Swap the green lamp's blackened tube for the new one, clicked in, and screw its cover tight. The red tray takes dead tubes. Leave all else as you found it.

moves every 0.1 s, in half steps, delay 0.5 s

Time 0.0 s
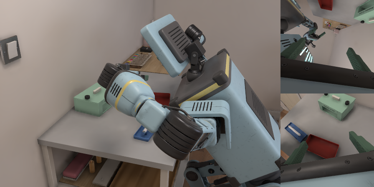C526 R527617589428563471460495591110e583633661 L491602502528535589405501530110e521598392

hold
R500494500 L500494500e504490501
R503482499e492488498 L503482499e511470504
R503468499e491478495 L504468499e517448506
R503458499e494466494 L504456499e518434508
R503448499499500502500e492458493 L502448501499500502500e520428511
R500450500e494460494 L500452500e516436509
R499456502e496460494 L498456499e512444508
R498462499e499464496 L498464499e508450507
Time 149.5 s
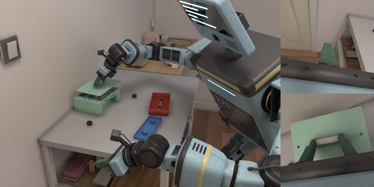C526 R441643579449582525544500590059e518614622 L464643420422550537543500591000e580620376

R502500501
R501502503
R501504503
R500508500
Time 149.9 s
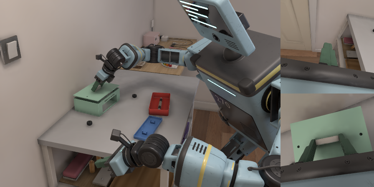C526 R440647576449582525543500590059e516616620 L464643420422550537543500590000e580620376

R500510500
R500512500
R500510500
R500510500
R501510498
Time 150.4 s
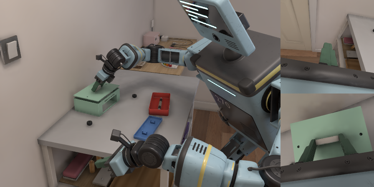C526 R440648576449582525544500590059e517616621 L464643420422550537543500590000e580620376

R500500500
hold
hold
hold
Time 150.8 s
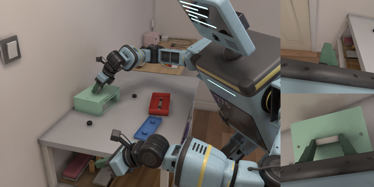C526 R440650576449582525543500590059e517617621 L464643420422550537543500590000e580620376

hold
hold
R501500498500500500517
hold
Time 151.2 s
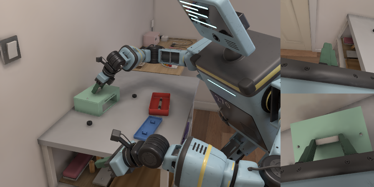C526 R440650576449582525544500590059e517617621 L464643420422550537543500590000e580620376

hold
hold
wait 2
R501484496501494492500
R501470490500488485500
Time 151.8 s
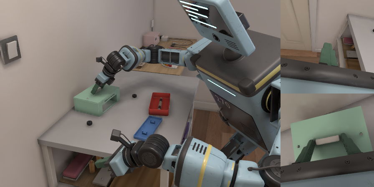C526 R440651576449582525544500590076e517617621 L464643420422550537543500590000e580620376

R500470475500482481500
R498478455499476477500
R495488437500472475500
R494496427498472474500
R494500420497472476500
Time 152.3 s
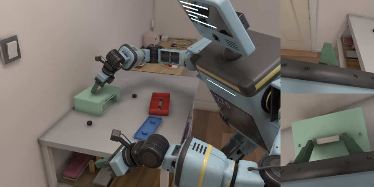C526 R440648576451584523541498591076e516617620 L464643420422550537543500590000e580620376

R494502420497472478500
R495502423497472476500
R495502423497472476500
R493502422497472476500e468484429
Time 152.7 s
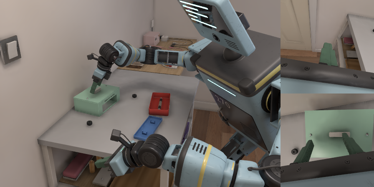C526 R440644565463592515522493597076e510616613 L464643420422550537543500591000e580620376

R495504425497472476500e472474430
R495510431496470480500e477482434
R496524440497468482500
R497546457498468487500
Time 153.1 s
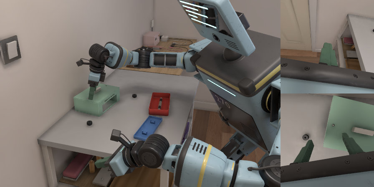C526 R438645545481598505497494600076e499617594 L464643420422550537543500591000e580620376

R498562474499468491500
R499562489499472496500
R501548498500480500500
R500526500499490502500
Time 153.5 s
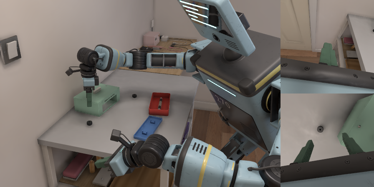C526 R437646531495600501476498597076e495613583 L464643420422550537543500591000e580620376

hold
R500500500
hold
R500504500500500500464
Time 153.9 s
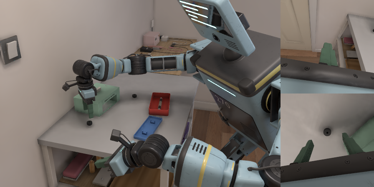C526 R437659526501600500455500589076e493617576 L464643420422550537543500590000e580620376

R500526500500490500500
R500548500500482500500
R500552500500482500500
R500542500500484500500
R500522500500490500500
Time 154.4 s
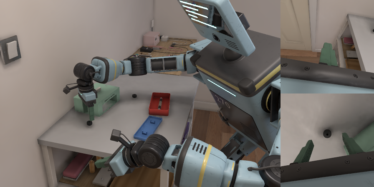C526 R437661526500600500453500588071e494619577 L464643420422550537543500590000e580620376

R500508500
hold
hold
R500498500500500500460
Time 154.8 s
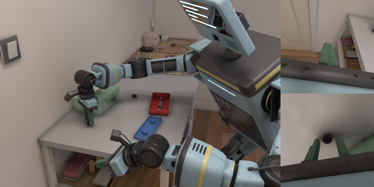C526 R437670526500600500443500582040e494622577 L464643420422550537543500590000e580620376

hold
hold
hold
hold
hold
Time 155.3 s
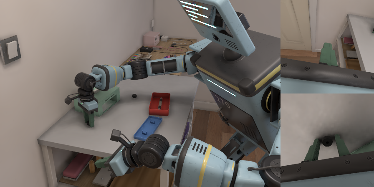C526 R437672526500600500440500580040e495623577 L464643420422550537543500590000e580620376

R500478500500492500500
R500452500500482500500
R500428500500474500500
R497416501500468500500
R496412505500464500500
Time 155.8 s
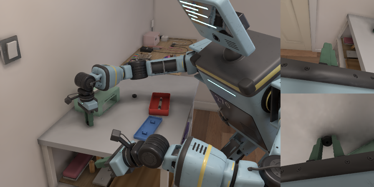C526 R437672526500600500440500580024e495623577 L464643420422550537543500590000e580620376

R499418510500464500500
R496434526500464500500
R490452545501466498500e505464523
R487472565501466498500e507468536
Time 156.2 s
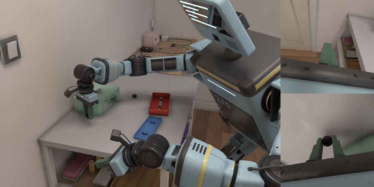C526 R437657526500600500427500568024e493616576 L464643420422550537543500590000e580620376

R485488579500466500500
R483498587500464500500
R481500584500466500500
R487500567500474500500
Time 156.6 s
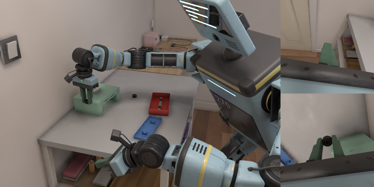C526 R436644530500600500412500548024e493610577 L464643420422550537543500590000e580620376

R492500546500478500500
R495500522500460500500
R498500508500438500500
R499500502500426500500
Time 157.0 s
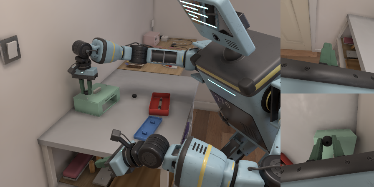C526 R432641550500600500402500521024e496606588 L464643420422550537543500590000e580620376

R500500500500430500500
R501500498500458500500
R501500498500486500500
hold
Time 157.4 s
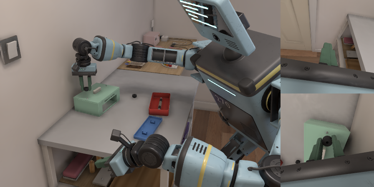C526 R431641556500600500400500496024e497605591 L464643420422550537543500590000e580620376

R500500500
R500502500500498500500
R500510500500492500500
R501520498500486500500
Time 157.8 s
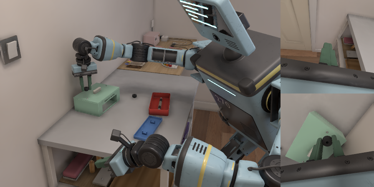C526 R431641556500600500409500457024e497605591 L464643420422550537543500590000e580620376

R501528498500482500500
R503532499500480500500
R503530499500484500500
R501526498
R500520500
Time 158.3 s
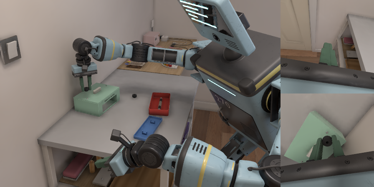C526 R431643556500600500411500453024e497606591 L464643420422550537543500590000e580620376

R500516500
R500508500
hold
hold
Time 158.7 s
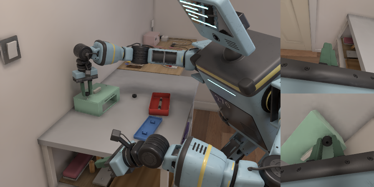C526 R431648556500600500418500443024e497608592 L464643420422550537543500590000e580620376

R500504500501510498500
R500504500501526498500
R500504500500558500500
R500504500500586500500
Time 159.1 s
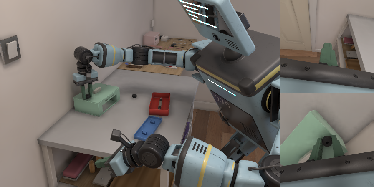C526 R431651556500600500418500443024e498610593 L464643420422550537543500590000e580620376

R500504500500600500500
R500504500500604500500
R500504500500604500500
R500504500500602500500
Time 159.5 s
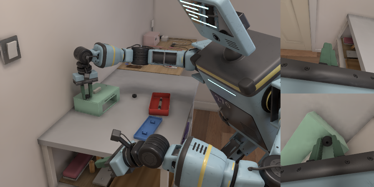C526 R431651556500600500410500455024e497610592 L464643420422550537543500590000e580620376

R500504500500602500500
R502504501502604501500
R502504501502604501500
R502504501500602500500e499500502
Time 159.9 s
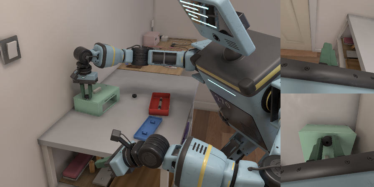C526 R431651556500600500404500528024e497611592 L464643420422550537543500590000e580620376

R502504501500602500500
R502504501502604501500
R503504499501604498500
R503504499501602498500
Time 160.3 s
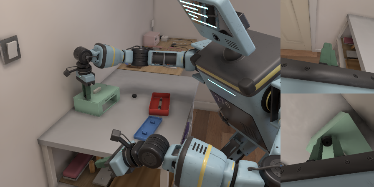C526 R431651556500600500459500591024e497612592 L464643420422550537543500590000e580620376

R503504499500602500500
R503504499500604500500
R503504499501604498500
R501504498501602498500
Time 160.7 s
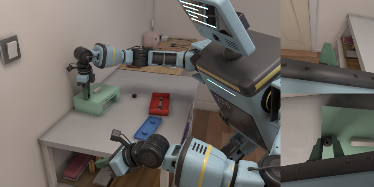C526 R431651556500600500524500597024e497612592 L464643420422550537543500590000e580620376

R501504498501602498500
R501504498500604500500
R501504498500604500500
R501502498501596498500e499498497
